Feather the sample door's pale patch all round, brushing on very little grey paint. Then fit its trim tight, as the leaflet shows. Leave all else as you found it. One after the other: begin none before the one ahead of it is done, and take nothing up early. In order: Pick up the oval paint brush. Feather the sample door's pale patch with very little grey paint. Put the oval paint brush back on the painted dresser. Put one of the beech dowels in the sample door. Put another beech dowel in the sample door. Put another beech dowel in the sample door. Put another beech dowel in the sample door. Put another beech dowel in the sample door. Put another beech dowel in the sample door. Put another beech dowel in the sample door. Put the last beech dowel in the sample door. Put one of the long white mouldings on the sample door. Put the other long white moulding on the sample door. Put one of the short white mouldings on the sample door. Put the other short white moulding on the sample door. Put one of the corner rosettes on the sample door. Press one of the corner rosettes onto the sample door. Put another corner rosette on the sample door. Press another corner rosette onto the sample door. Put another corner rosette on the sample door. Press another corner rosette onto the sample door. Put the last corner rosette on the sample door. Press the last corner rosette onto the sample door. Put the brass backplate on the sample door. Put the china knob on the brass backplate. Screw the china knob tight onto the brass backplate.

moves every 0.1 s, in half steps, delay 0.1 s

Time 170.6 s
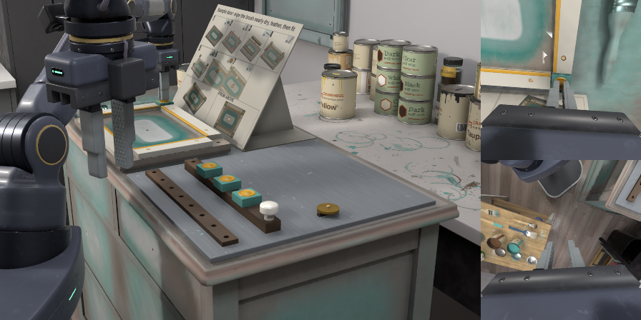C521 R463569417500600500562500578027e389517394 L450614661500600500455500589000e432546585

hold
L497504500
L497510500
L499514498
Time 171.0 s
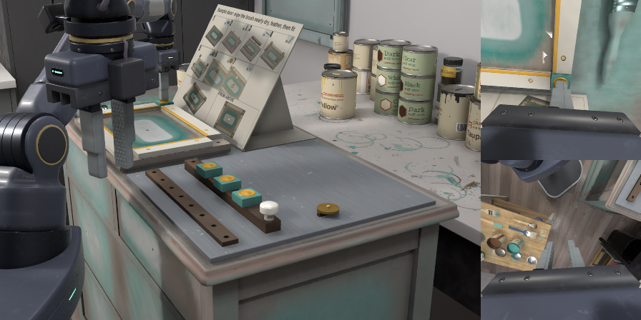C521 R463569417500600500562500578027e389517394 L449615661500600500455500589000e433547585

L499512498
hold
L498508497
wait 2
L499486496
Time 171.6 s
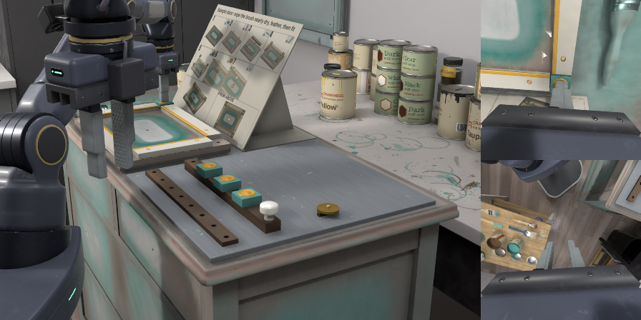C521 R463569417500600500562500578027e389517394 L450616661500600501455499589000e433547585

L501466487
L510456459
L516464427
L523480405
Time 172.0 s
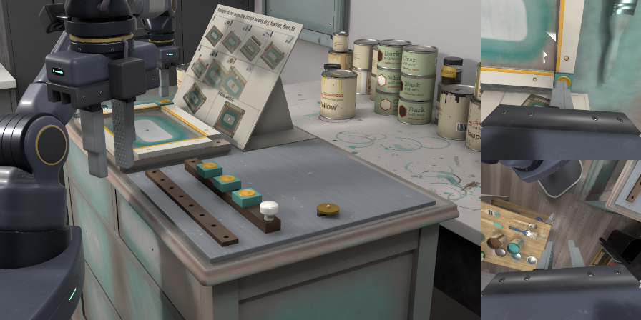C521 R463569417500600500562501578027e389517394 L451610656500600500455500589000e432539578

L524490396500500500540
L525496395500500500540
L527498394498500501540
L526498392498500501540
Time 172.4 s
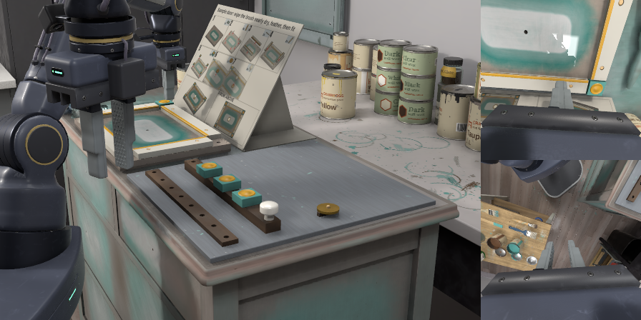C521 R463569417500600500562501578027e389517394 L457609634500600501455499589009e426526563

L525498395499500498534
L526498392499500498500
L526498392
L528498391
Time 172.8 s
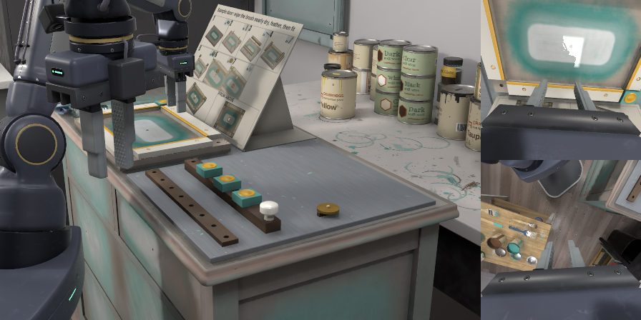C521 R463569417500600500562501578027e389517394 L463609612500600501455500589051e416519554

L527498394
L525498395
L525498395
L527498394
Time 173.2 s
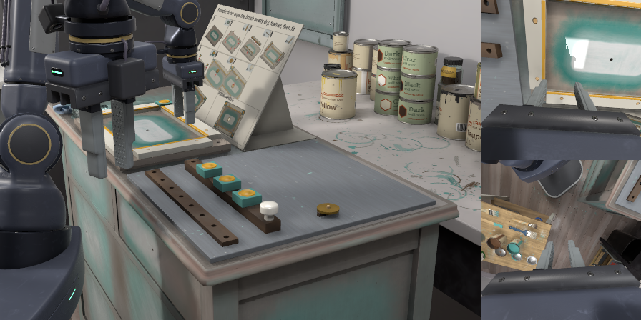C521 R463569417500600500562500578027e389517394 L469608590500600501455499589051e408517551

L527500394
L525500395
L525498395
L527498394
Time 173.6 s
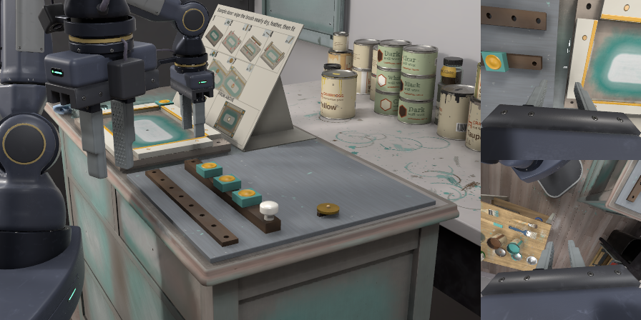C521 R463569417500600500562500578027e389517394 L475609567500600501455499589051e406517551

L527500397
L524500406
L519500420
L513500439
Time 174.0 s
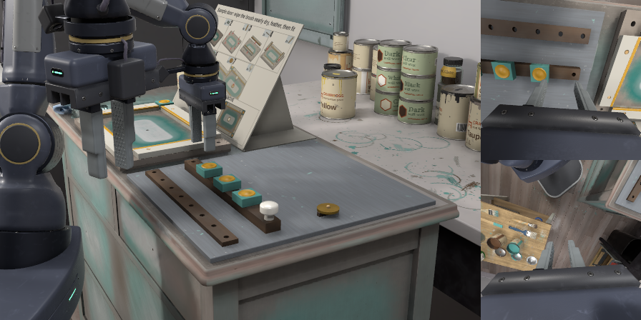C521 R463569417500600500562500578027e389517394 L481609547500600501455499589051e411517551

L508500460
L505500479
hold
hold
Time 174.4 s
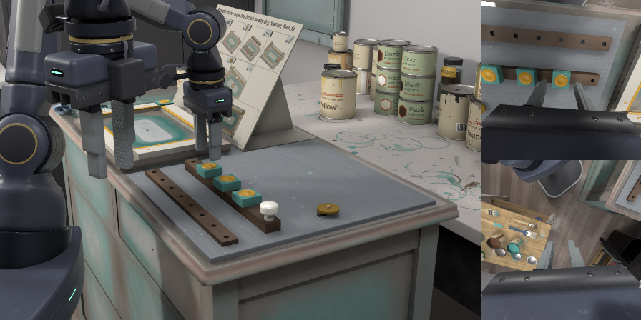C521 R463569417500600500562500578027e389517394 L483609539500600501455500589051e413518551

hold
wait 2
L497498502
hold
L497500502
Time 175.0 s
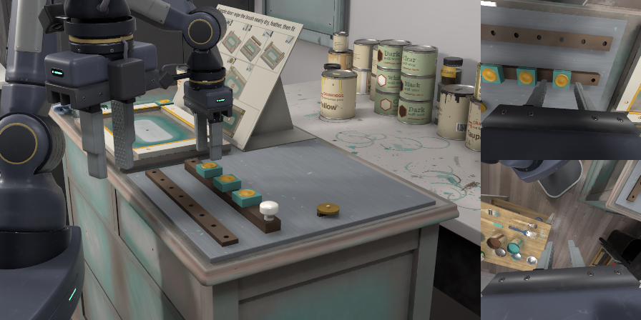C521 R463569417500600500562500578027e389517394 L483609540500600500455500589051e413518551

hold
hold
L497518500
L498536501
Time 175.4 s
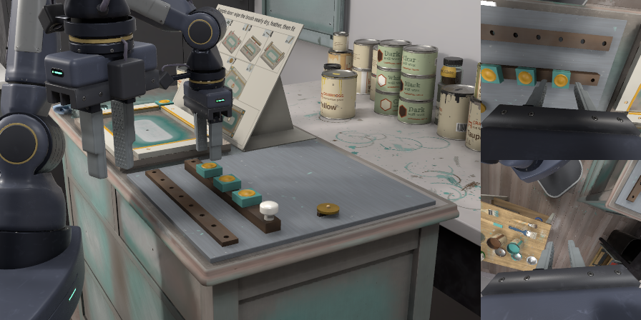C521 R463569417500600500562500578027e389517394 L483610540500600500455500589051e413518551

L498534501
L497520500
L497508500
hold
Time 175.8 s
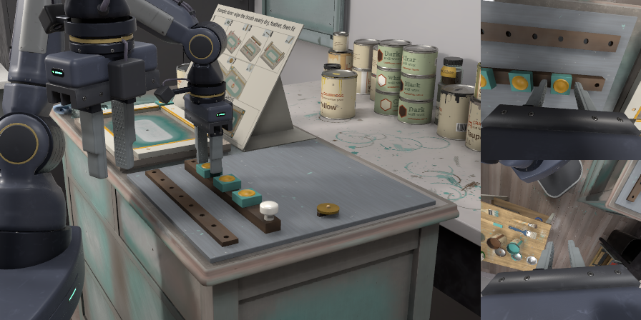C521 R463569417500600500562500578027e389517394 L483616540500600500455500589051e416518551

L497500500
L497500500500500500460
L497500500500500500460
L497498500500500500460
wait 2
